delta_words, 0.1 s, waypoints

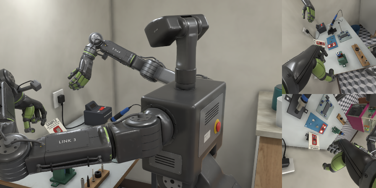R -323 361 1348, -82 58 3, 38 58 -72, 49, tips 14 15 124, 21 79 125, 4 79 125, -12 81 122, -28 82 109. L -362 424 960, 14 99 -6, -19 -4 -98, 33, tips 15 -13 109, 15 -80 111, 6 -43 75, -10 -40 66, -21 -39 59. Base. Camera 657, 0 30 95, 100 1 0

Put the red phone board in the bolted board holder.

R near 2 tipaway 0 open 1t500500500i500499500m500501500r500500500l500500500 L near 2 tipaway 0 open 1t500500500i500500500m500500499r499500500l501500499 B503495497
